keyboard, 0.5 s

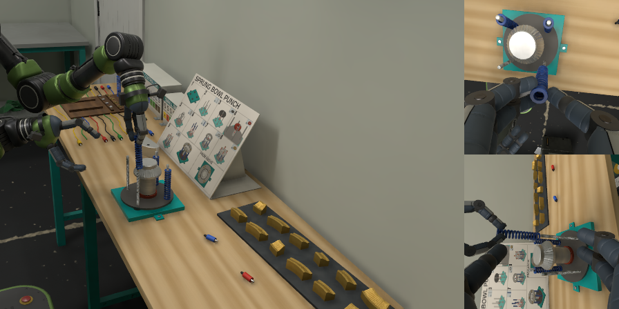R -336 586 1147, 93 35 -14, -38 88 -29, 80, tips 0 -49 145, 12 48 146, -12 48 146. L -205 545 1170, 3 100 8, 49 5 -87, 9, tips 0 13 144, 12 -13 146, -12 -12 146. Base. Camera 783, 4 44 90, 100 -9 0

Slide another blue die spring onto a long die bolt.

R> a1 L> f12 s1 x9
